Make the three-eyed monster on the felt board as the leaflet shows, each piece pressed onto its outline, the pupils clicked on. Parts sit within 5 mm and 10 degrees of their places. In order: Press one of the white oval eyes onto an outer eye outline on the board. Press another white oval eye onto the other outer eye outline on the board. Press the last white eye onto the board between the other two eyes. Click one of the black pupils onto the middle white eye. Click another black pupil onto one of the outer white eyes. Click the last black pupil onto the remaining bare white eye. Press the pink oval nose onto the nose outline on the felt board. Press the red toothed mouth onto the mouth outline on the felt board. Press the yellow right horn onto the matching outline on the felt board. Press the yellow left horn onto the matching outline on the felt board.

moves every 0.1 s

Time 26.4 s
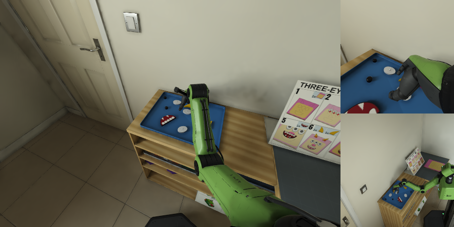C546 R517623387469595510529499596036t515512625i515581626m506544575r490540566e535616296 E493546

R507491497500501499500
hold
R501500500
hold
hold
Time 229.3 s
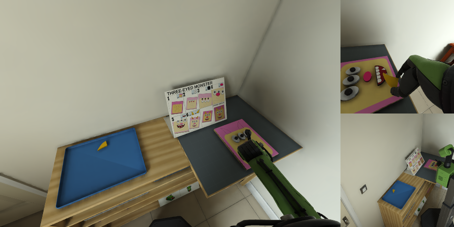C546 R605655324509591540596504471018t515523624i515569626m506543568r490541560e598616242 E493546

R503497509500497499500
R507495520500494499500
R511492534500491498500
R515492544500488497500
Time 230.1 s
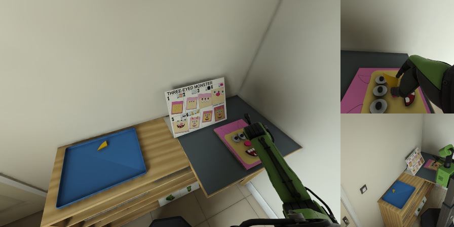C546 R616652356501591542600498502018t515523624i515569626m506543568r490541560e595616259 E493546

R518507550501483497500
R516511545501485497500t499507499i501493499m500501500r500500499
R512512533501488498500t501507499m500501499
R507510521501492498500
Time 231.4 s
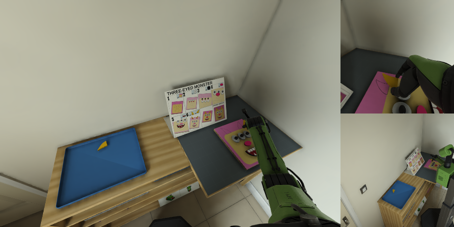C546 R621659377494590543597495524019t514523624i515569626m506544567r490541560e586614278 E493546

R495521517501498504500
R497519508500499503500
R500516502500499502500
R500512500
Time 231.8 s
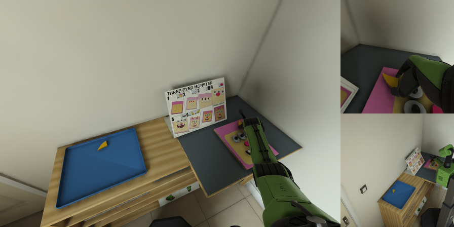C546 R620667383488589543597501526019t514523624i515569626m506544567r490541560e581612285 E493546

R500507499
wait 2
R500501500t501504499i500496499
R500500500t500501500i500499500
R500499500t500499500i500501500
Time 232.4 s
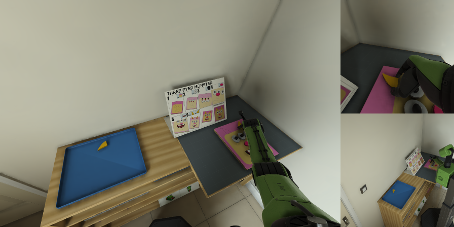C546 R620669383487589543596501527019t515523624i516569626m506544567r490541560e581612286 E493546

R500498499t500498500i500503500
R500495500t500497500i500503500
R499492501t500496500i500504500
R499491504500500500500t500498500i500504500m500499503r500499502
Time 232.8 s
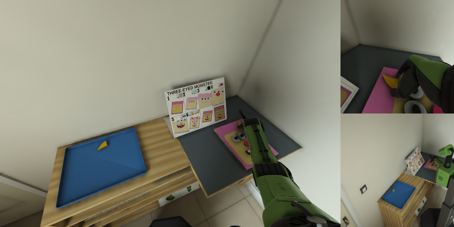C546 R620667383488589543596501526025t514519624i515574626m506544568r490541561e582612285 E493546

R498493507m500499504r500499504
R498496507m500500505r500499504
Rr500500503
Ri500499499m500500502
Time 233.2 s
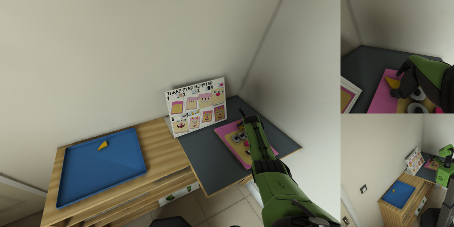C546 R619666385487589543596501527026t514519624i515576626m506544573r490540565e581611287 E493546

Rm500500501r500500501
Rt501504500i500495500m500500501
Rt501512500i500489500
Ri500489500
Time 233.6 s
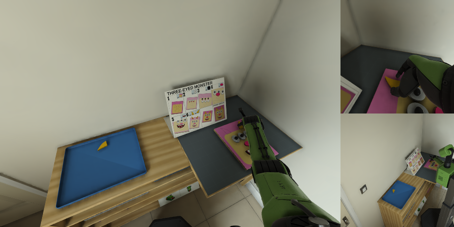C546 R619666385487589543596501527015t515526624i515567625m506544574r490540566e581611287 E493546

Rt500511500i500488500
Rt500502499i500497499
R500499500t501515496i502485495m500500498r500500498
Rt499503500i500497500m499500500r500500501
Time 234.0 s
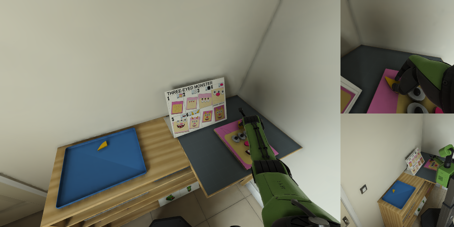C546 R619666385487589543596501527000t516538622i517554623m506544573r490540565e581611287 E493546

Rt500500501i500501501m500500501r500500501
Rt499497502i499504502
Rt501513496i502488496m500500499r500500498
Rt500501501i500500501m500499500r501500500
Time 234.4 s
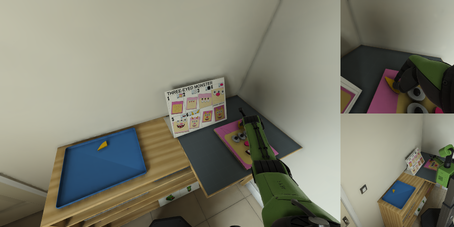C546 R619666385487589543596501527000t515538623i516555624m506544574r490540566e581611287 E493546

Rt501509497i501493497m500500499r500500499
Rt500496501i499505501m500500501r500500501
Ri499504501
hold
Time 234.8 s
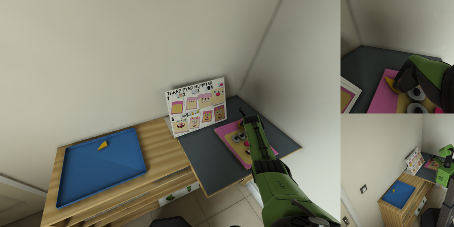C546 R619666385487589543596501527000t515538624i516557625m506544574r490540566e581611287 E493546

hold
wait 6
R500501500
R500504500500500500500
R500507499
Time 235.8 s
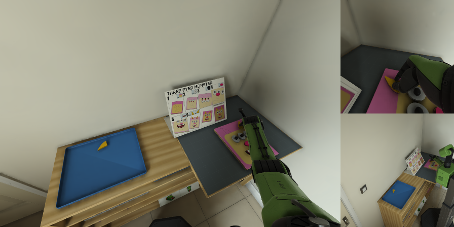C546 R619666385487589543596501527000t515537624i516557625m506544575r490540566e581611287 E493546

R501509498
R502510497500500500500
R503513496
R504517496
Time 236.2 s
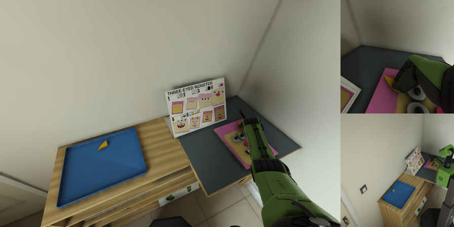C546 R620668386487589544596501527000t516536624i516556625m506544575r490540566e581611289 E493546

Rt498500501i500501501
R503517496
Rt498503500i500499500m500500499
Rt499508498i501494498m500500497r500500497
R503515497t498506498i500495498
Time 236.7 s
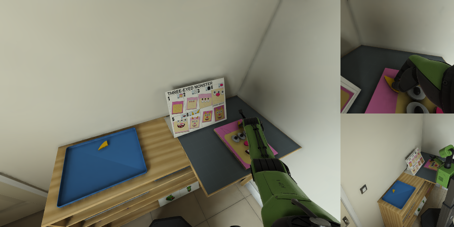C546 R620668387487588545596501527000t517537625i516556625m506544574r490540566e581611290 E493546

R502505499t498499499i500503500r500500498
R502493502t497485501i499517502m500500501r500500501
R502484502499501499500t497477501i498524502m500500502r500500503
R499475499500501498500t498479501i498521501
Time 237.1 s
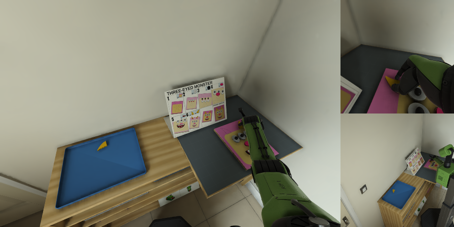C546 R619665385487589543596501526013t515527625i516567626m506544573r490540565e581611286 E493546

R490470495499499497500m500500501
R482469493498497496500
R474475489497495496500
R467482483497493496500
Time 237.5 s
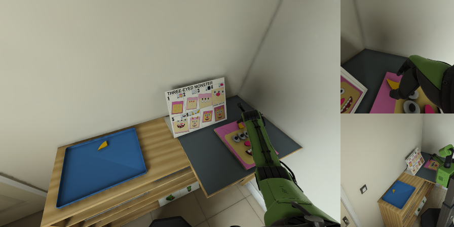C546 R613654383490591541595497530031t514515625i515579626m506544574r490540566e583614281 E493546

R460487478496491496500i500499500
R456490474496490497500
R455493473496489497500
R456495472496489498500
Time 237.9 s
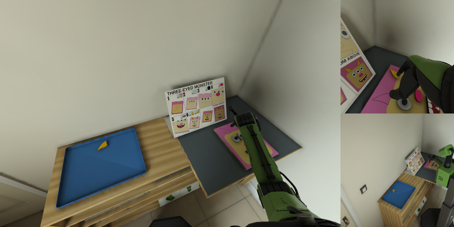C546 R597649372490593535590494542031t514515625i515578626m506544574r490540566e584620271 E493546

R456495471495488498500
R456495470495488498500
R457495469496488499500
R458495468496489500500
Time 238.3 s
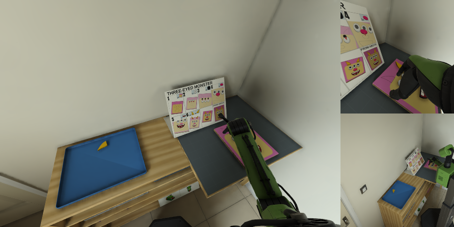C546 R580646359488595528582494557031t514515625i515578626m506544574r490540566e581625262 E493546

R460494468496489500500
R463494470496489500500
R470496476497491500500
R478497483498493500500
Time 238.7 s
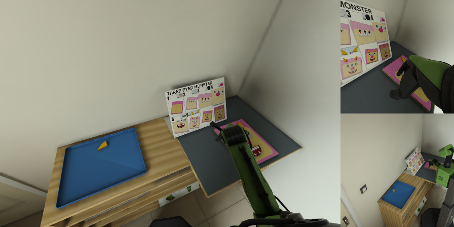C546 R566644347485597521573496568031t514515625i515578626m506544574r490540566e577629255 E493546

R488499491
hold
hold
hold
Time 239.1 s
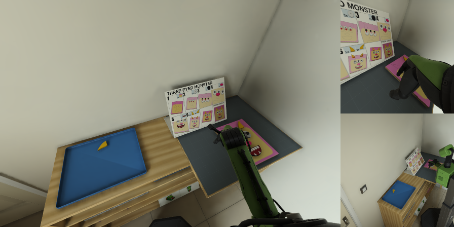C546 R563643344484597520571497570031t514515625i515578626m506544574r490540566e576630254 E493546

hold
hold
R499500500
R499500500500500500500
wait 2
B500500503
B500500510
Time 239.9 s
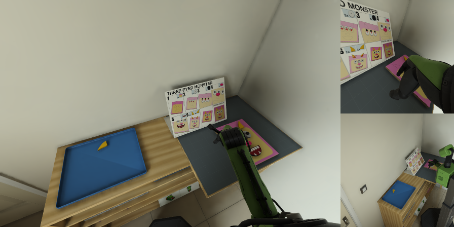C546 R563643344484597520571497571031t514515625i515578626m506544574r490540566e575630254 E493546

B500500522
B500500535
R499500501 B500500546
R498500501 B500500556
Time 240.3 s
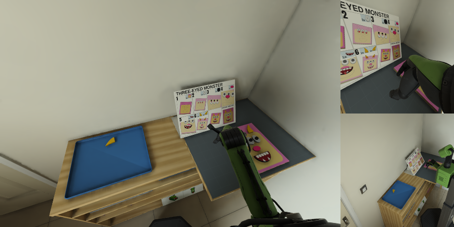C546 R563643344484597520571497571031t514515625i515578626m506544574r490540566e575630254 E493546

B500500564
R499500500500500500500 B501500571
B501500576
B501500582
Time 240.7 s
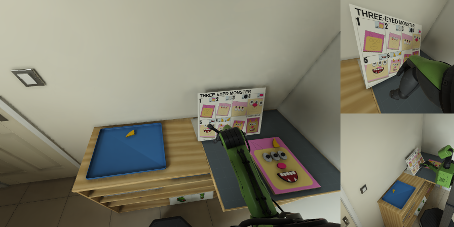C546 R562643345484597520571498571031t514515625i515578626m506544574r490540566e574630256 E493546

B500500584
B501500583
B501500581
B501500577
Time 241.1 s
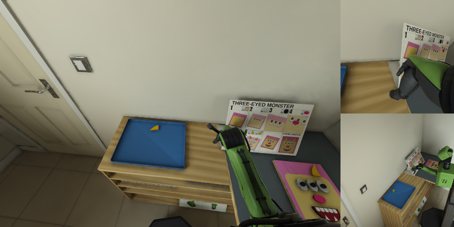C546 R562643345484597520571498571031t514515625i515578626m506544574r490540566e575630254 E493546

B501500572
B501500565
B501500557
B500500547
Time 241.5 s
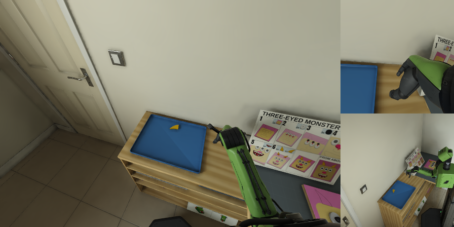C546 R562643345484597520571498571031t514515625i515578626m506544574r490540566e575630254 E493546

B501500536
B501500524
R501500499 B501500513
hold
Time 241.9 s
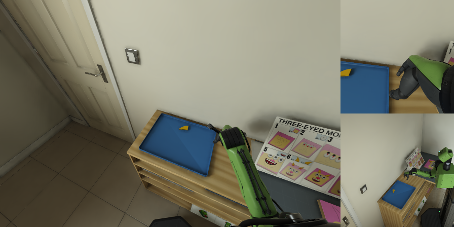C546 R563643344484597520571498571031t514515625i515578626m506544574r490540566e575630254 E493546

hold
hold
hold
R495503508500497500500
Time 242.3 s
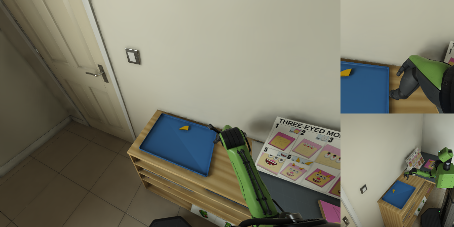C546 R563643344484597520571497571031t514515625i515578626m506544574r490540566e575630254 E493546

R489506516499493500500
R480510528499489500500
R473513536499486500500
R469515541499484499500
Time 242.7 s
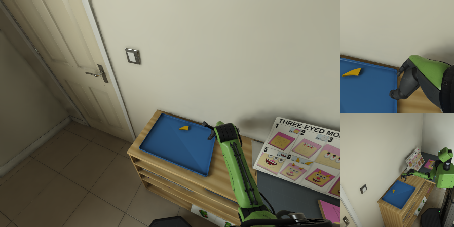C546 R555647354482597516560498580031t514515625i515578626m506544574r490540566e566632261 E493546

R467515541499484498500
R466515541499484498500
R466515541499484498500
R466516540499484497500
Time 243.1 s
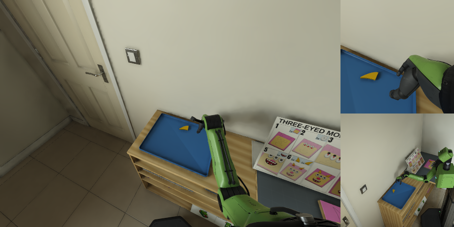C546 R542654371481598509541499591031t514515625i515578626m506544574r490540566e552630274 E493546

R467516537499484497500
R473514528499487497500
R482510519500491498500
R492505509
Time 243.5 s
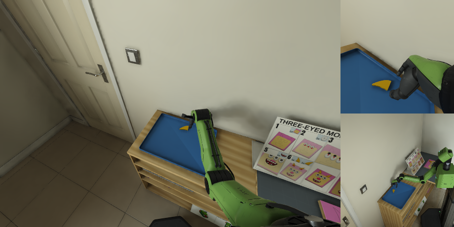C546 R531659383484599504523500597031t514515625i515578626m506544574r490540566e543625284 E493546

R497502503
hold
hold
R498509502
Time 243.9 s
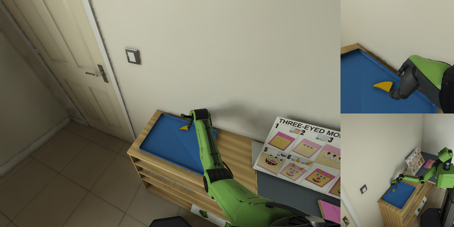C546 R530660384484599504522499597031t514515625i515578626m506544574r490540566e542625285 E493546

R496518503500500501500
R495525503
R497525502500501501500
R498521501
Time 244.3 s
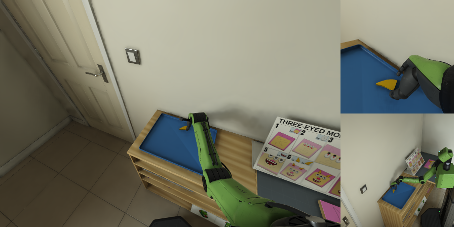C546 R529669385482598504522500597031t514515625i515578626m506544574r490540566e541625285 E493546

R499515500
R500508500500500500500
hold
Rt501501500
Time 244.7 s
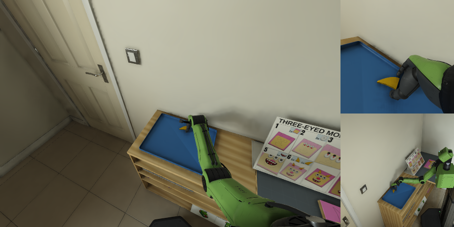C546 R529672385482598504523500597031t514515625i515578626m506544574r490540566e541624286 E493546

hold
Rt501504500i501494500
Rt500505500i500493500
Ri500493500
Rt500505500i500493500
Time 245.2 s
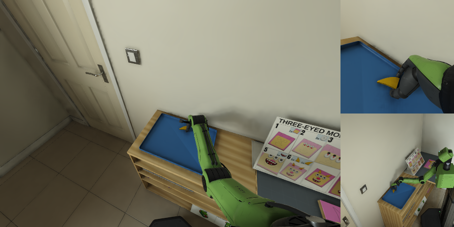C546 R529672385482598504523500597025t515517625i515572626m506544574r490540566e541624286 E493546

Rt500505500i500493500
Rt500505500i500492500
Rt500506499i500492499
Rt500504499i500494498
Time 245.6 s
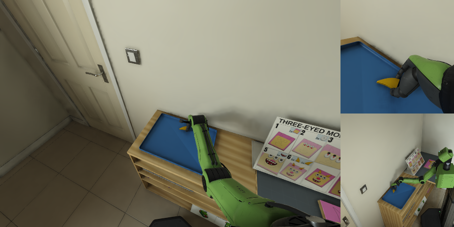C546 R529672385482598505523500597020t515520625i515566626m506544574r490540566e541625286 E493546

Rt500507499i501492498m500500497r500500497
Ri501493498
R500501499m500500497r500500497
Rm500500497r500500497
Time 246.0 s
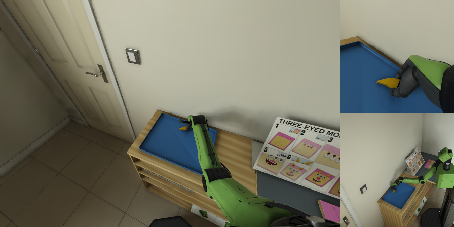C546 R529672385482598504523500597019t515521625i515566626m506544571r490540563e541625286 E493546

hold
Rm500500497r500501497
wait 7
R500500500
R500498500
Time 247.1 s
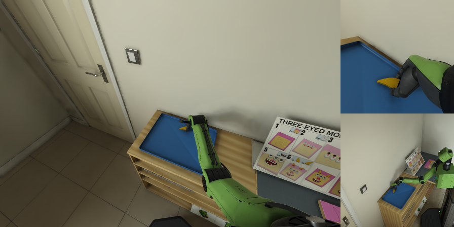C546 R529672385482598504523500597019t515521625i515566626m507544567r490541559e541625286 E493546

R500490500
R501480499
R507469491500503500500
R515465480500506501500
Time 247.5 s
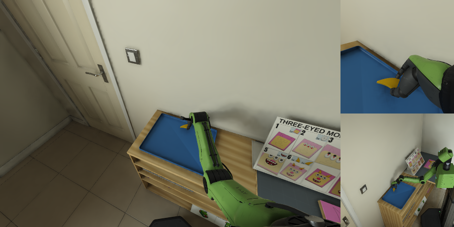C546 R531663382482598505525500597019t515520625i515566626m507544567r490541559e542625284 E493546

R523470468500510502500
R528479459499512502500
R530489454498513501500
R530496452498513501500
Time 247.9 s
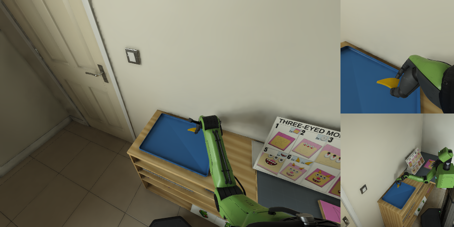C546 R540656368481598507539501592019t515520625i515566626m507544567r490541559e551631273 E493546

R529500451498513501500
R529502451497513500500
R529504451497513500500
R530507451497513499500
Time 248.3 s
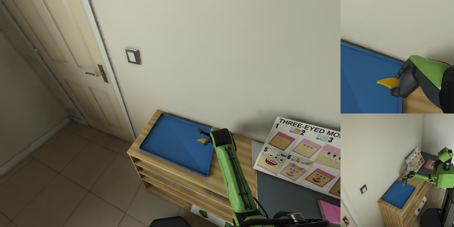C546 R553656346482598508557504582019t515520625i515566626m507544567r490541559e563634256 E493546

R528511452496513499500
R526514455496512499500
R520514464497509499500
R514511475497506499500
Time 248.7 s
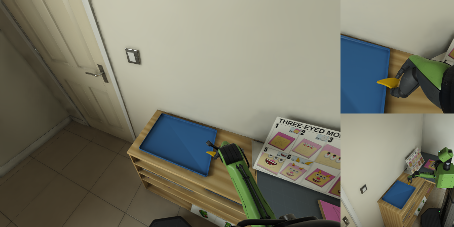C546 R563662329484598506569507572019t515520625i515566626m507544567r490541559e575631240 E493546

R506506488
R502503496
hold
hold
hold
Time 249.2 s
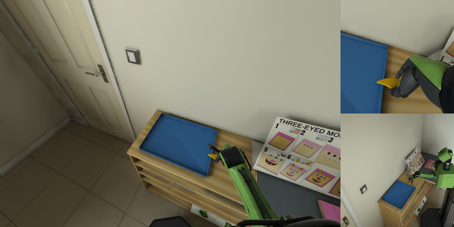C546 R564663327484599505570507571019t515520625i515566626m507544567r490541559e577631238 E493546

B500500494
B500500483
B500500469
B500500456
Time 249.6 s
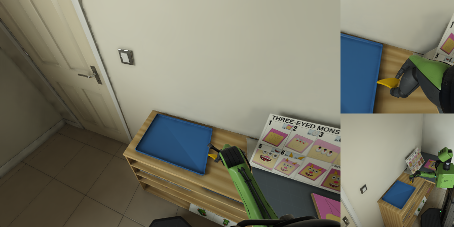C546 R564663327484599505570507571019t515520625i515566626m507544567r490541559e577631237 E493546

R501500499 B500500444
B500500435
R501500499500501500500 B500500428
B500500423
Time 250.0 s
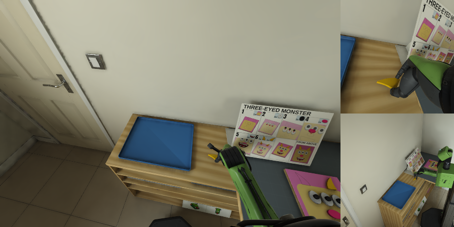C546 R565663327484599505570508571019t515520625i515566626m507544567r490541559e577630240 E493546

B500500420
B500500418
B500500419
B500500423
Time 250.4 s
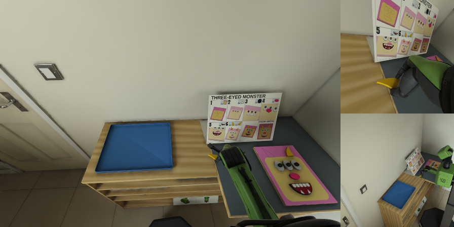C546 R564663327484599505570508571019t515520625i515566626m507544567r490541559e577630240 E493546

B499500430
B499500438
B500500447
B500500458
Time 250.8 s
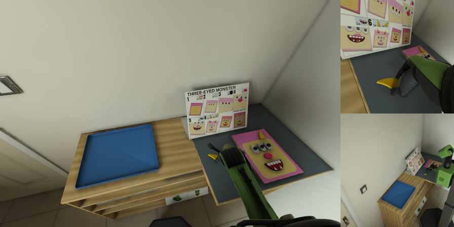C546 R564663327484599505570508571019t515520625i515566626m507544567r490541559e577630239 E493546

R499500501 B500500470
R499499501 B500500484
R499499501500499500500
hold
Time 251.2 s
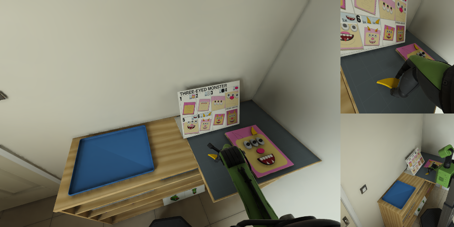C546 R564663327484599505570508571019t515520625i515566626m507544567r490541559e577631238 E493546

hold
hold
hold
R505496506501503500500
R512492513502506499500
